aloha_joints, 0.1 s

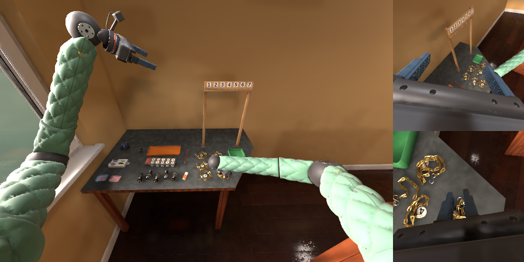R joints 67 29 -101 91 -142 96 132, 801 -173 42, 31 -56 -77, -87 -50 1, 20. L joints 63 44 -16 113 -101 84 -16, 772 272 762, 64 -62 -45, -77 -55 -34, 110. Torso joints 820. Camera 155 10 819, 83 7 -55, 9 -100 0
[1.106, 0.760, -0.281, 1.978, -1.764, 1.464, -0.271, 1.00, 1.177, 0.510, -1.758, 1.594, -2.480, 1.675, 2.309, 0.18, 0.820]

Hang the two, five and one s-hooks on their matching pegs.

[1.105, 0.761, -0.280, 1.978, -1.763, 1.463, -0.272, 1.00, 1.163, 0.509, -1.762, 1.573, -2.492, 1.643, 2.300, 0.18, 0.820]
